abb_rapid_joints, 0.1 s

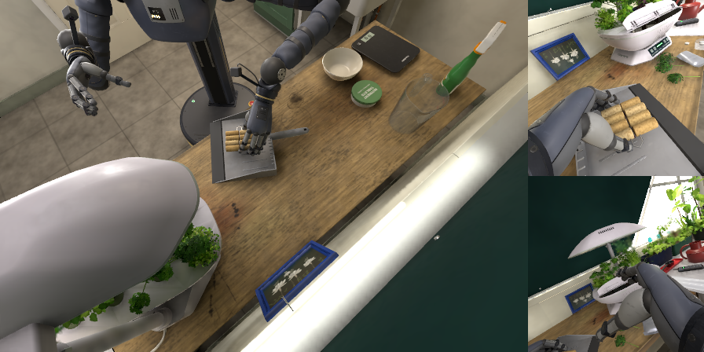R joints 31 22 -23 135 26 -60 77, 506 -21 1014, 34 88 -34, 90 -20 38, 96, tips 15 -12 123, 21 106 124, 4 106 125, -13 107 122, -28 104 102. L joints 18 83 -29 122 62 -39 58, 493 302 805, 12 -43 -90, -99 -11 -8, 74, tips 16 -5 127, 26 -94 127, 1 -93 128, -16 -98 123, -28 -101 104. Torso joints 539. Camera 885 447 1470, -37 -10 -93, -10 99 -6
T_ROB_R: MoveAbsJ [31.1,22.0,-23.5,134.6,26.3,-60.0,77.3], vmax, fine, tool0;
T_ROB_R: g_MoveTo 96.0;
T_ROB_R: Set_thumb [14.9,-12.0,123.1];
T_ROB_R: Set_index [21.1,105.6,124.2];
T_ROB_R: Set_middle [3.9,106.3,125.3];
T_ROB_R: Set_ring [-12.6,106.7,121.6];
T_ROB_R: Set_little [-28.2,104.3,102.2];
T_ROB_L: MoveAbsJ [18.5,82.7,-29.0,122.2,61.8,-38.6,58.3], vmax, fine, tool0;
T_ROB_L: g_MoveTo 73.6;
T_ROB_L: Set_thumb [15.9,-5.1,126.7];
T_ROB_L: Set_index [26.1,-94.3,127.0];
T_ROB_L: Set_middle [1.2,-93.1,128.4];
T_ROB_L: Set_ring [-15.7,-97.8,123.5];
T_ROB_L: Set_little [-28.2,-100.7,104.3];
Set_torso [538.9];

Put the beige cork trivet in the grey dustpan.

T_ROB_L: MoveAbsJ [16.4,81.5,-30.1,121.4,58.3,-36.7,59.4], vmax, fine, tool0;
T_ROB_L: g_MoveTo 58.6;
T_ROB_L: Set_thumb [16.0,-10.3,126.8];
T_ROB_L: Set_index [26.0,-90.8,127.6];
T_ROB_L: Set_middle [1.0,-91.8,128.4];
T_ROB_L: Set_ring [-16.2,-97.2,123.6];
T_ROB_L: Set_little [-27.7,-102.7,103.8];
